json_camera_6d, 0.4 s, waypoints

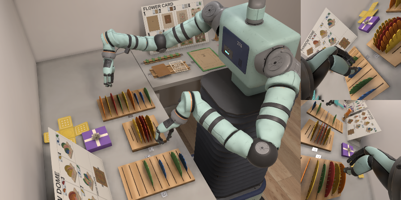R -185 -81 1307, 4 74 67, -23 66 -72, 16, tips 12 25 105, 17 54 105, 4 54 105. L 57 155 1099, 5 75 66, 95 -24 21, 12, tips 13 -27 104, 18 -51 105, 3 -52 105. Base. Camera 972, -4 -75 -66
{"right": {"position": [-0.185, -0.081, 1.307], "rotation": [0.973, 0.128, -0.194, -0.230, 0.657, -0.718], "gripper": 0.016, "thumb": [0.012, 0.025, 0.105], "index": [0.017, 0.054, 0.105], "middle": [0.004, 0.054, 0.105]}, "left": {"position": [0.057, 0.155, 1.099], "rotation": [-0.321, -0.611, 0.723, 0.946, -0.244, 0.214], "gripper": 0.012, "thumb": [0.013, -0.027, 0.104], "index": [0.018, -0.051, 0.105], "middle": [0.003, -0.052, 0.105]}, "base": [0.000, 0.000, 0.000]}

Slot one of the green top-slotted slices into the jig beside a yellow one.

{"right": {"position": [-0.185, -0.081, 1.307], "rotation": [0.971, 0.128, -0.200, -0.234, 0.656, -0.718], "gripper": 0.017, "thumb": [0.012, 0.025, 0.105], "index": [0.017, 0.054, 0.105], "middle": [0.004, 0.052, 0.105]}, "left": {"position": [0.104, 0.215, 1.091], "rotation": [-0.329, -0.616, 0.715, 0.944, -0.195, 0.267], "gripper": 0.012, "thumb": [0.013, -0.026, 0.104], "index": [0.018, -0.052, 0.105], "middle": [0.003, -0.051, 0.105]}, "base": [0.001, 0.000, 0.000]}
